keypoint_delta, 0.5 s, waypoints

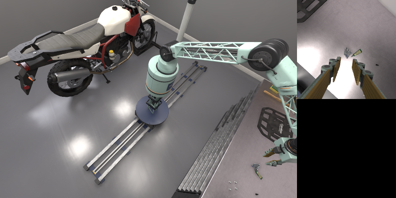R 912 935 152, 20 98 -9, -13 -7 -99, 40. Base. Camera 2066, 8 85 53, 100 -10 0

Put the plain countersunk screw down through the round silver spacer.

R616632475457501522448509523 B500500500
